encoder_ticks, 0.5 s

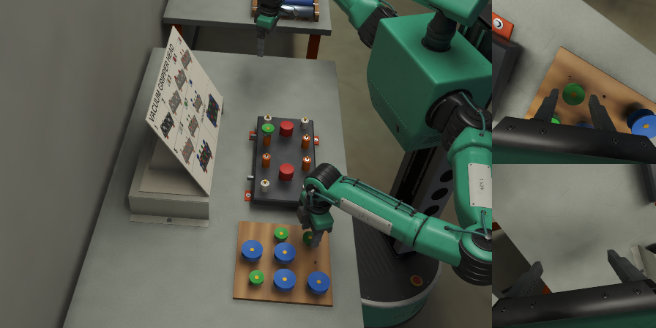R joints 124 83 -108 128 -77 100 -97, 401 -401 171, 0 0 -100, 61 79 0, 110. L joints 94 63 -100 119 88 -84 57, 495 301 42, 0 1 -100, -1 100 1, 51. Torso joints 579. Base. Camera 945 1016 1151, -23 -65 -72, -96 28 5
3456,2993,821,3503,1170,3187,940,110,3120,2759,914,3404,3053,1092,2697,51,579,0,0,2048

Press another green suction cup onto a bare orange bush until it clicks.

3456,2993,821,3503,1170,3187,940,110,3096,2756,906,3400,3031,1111,2699,51,580,0,0,2048
